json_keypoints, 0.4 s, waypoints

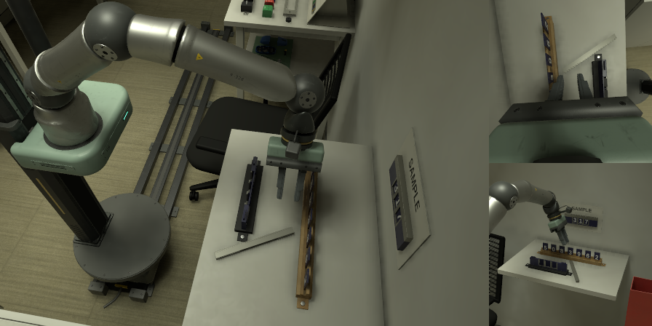R 673 -187 123, 0 -42 -91, -100 -1 0, 26. Base. Camera 650 -625 785, -10 60 -79, 99 17 0
{"arm": {"points": [673.3, -137.0, 232.0, 696.2, -187.1, 122.9, 650.0, -187.3, 123.1]}, "base": [0.0, 0.0, 0.000]}

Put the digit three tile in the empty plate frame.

{"arm": {"points": [722.7, -142.4, 205.5, 746.2, -192.3, 96.5, 700.0, -192.8, 96.5]}, "base": [0.0, 0.1, 0.000]}
